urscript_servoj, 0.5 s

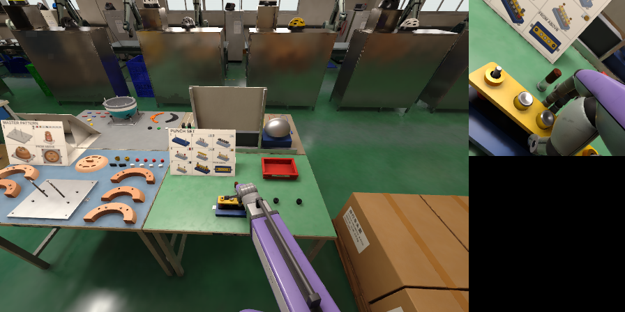R joints -25 77 47 -8 -40 16, 620 262 82, -1 3 -100, 97 24 0, 40, tips 15 17 122, 21 72 123, 4 71 123, -13 69 120, -28 67 107. Torso joints 706. Base. Camera 39 187 894, 74 13 -66, 17 -98 0
servoj([-0.4292, 1.3358, 0.047, -0.1338, -0.6984, 0.2760])
rq_move(147)
set_thumb([0.015, 0.017, 0.122])
set_index([0.021, 0.072, 0.123])
set_middle([0.004, 0.071, 0.123])
set_ring([-0.013, 0.069, 0.120])
set_little([-0.028, 0.067, 0.107])
set_torso([0.706])
set_base([0.000, 0.000, 0.0000])

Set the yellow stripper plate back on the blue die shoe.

servoj([-0.4290, 1.3336, 0.047, -0.1342, -0.6962, 0.2762])
rq_move(94)
set_thumb([0.015, 0.009, 0.122])
set_index([0.021, 0.084, 0.123])
set_middle([0.004, 0.084, 0.123])
set_ring([-0.013, 0.084, 0.120])
set_little([-0.028, 0.083, 0.106])
set_base([0.000, 0.000, -0.0001])
